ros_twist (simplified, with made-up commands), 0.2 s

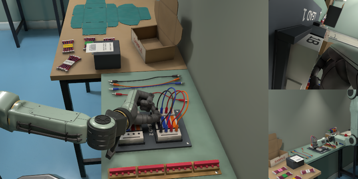R 556 70 45, 91 20 -35, -21 98 0, 0, tips 21 47 129, 25 66 131, 8 54 76, -13 52 67. Base. Camera 416 -525 633, 8 77 -64, 100 -9 1

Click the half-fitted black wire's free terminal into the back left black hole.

twist: {linear: {x: 0.000, y: 0.002, z: 0.032}, angular: {x: 0.00, y: 0.00, z: 0.00}}
gripper: {position: 0.000}
thumb: {thumb_x: -0.019, thumb_y: -0.074, thumb_z: 0.045}
index: {index_x: -0.017, index_y: 0.068, index_z: 0.050}
middle: {middle_x: 0.000, middle_y: 0.000, middle_z: 0.000}
ring: {ring_x: 0.000, ring_y: 0.000, ring_z: 0.000}
cmd_vel: {linear: {x: 0.000, y: 0.000}, angular: {z: 0.00}}
